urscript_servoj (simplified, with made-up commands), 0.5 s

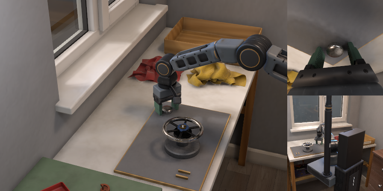R joints 29 68 51 0 62 30, 596 -302 28, -1 0 -100, 86 51 -1, 64. Torso joints 496. Base. Camera 649 1196 1018, 2 -85 -53, -100 -2 -1
servoj([0.5113, 1.1818, 0.8881, -0.0083, 1.0752, 0.5260])
rq_move(81)
set_torso([0.496])
set_base([0.000, 0.000, 0.0000])

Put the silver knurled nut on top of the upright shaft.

servoj([0.5115, 1.1805, 0.8918, -0.0083, 1.0737, 0.5260])
rq_move(168)
